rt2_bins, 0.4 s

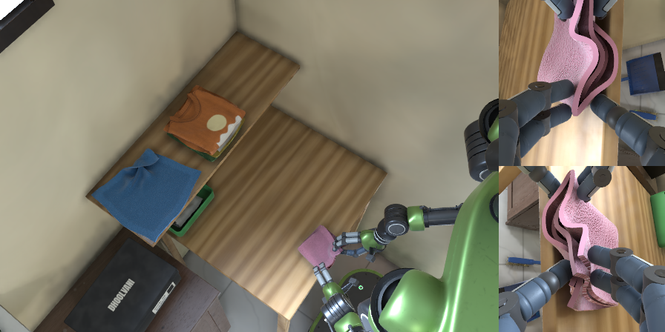R 283 -40 844, 67 53 -52, 61 0 79, 11, tips 0 -15 146, 12 14 147, -12 14 147. L 288 52 831, 67 -53 -52, -61 0 -79, 14, tips 0 16 146, 12 -15 147, -12 -15 147. Base. Camera 183 499 2493, 28 -34 -90, -81 -58 -4

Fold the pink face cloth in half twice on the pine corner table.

0 126 129 124 128 128 128 255 128 128 128 128 124 127 128 124 127 126 127 125 128 128 128 255 128 123 127 128 133 128 128 132 128 128 128 128
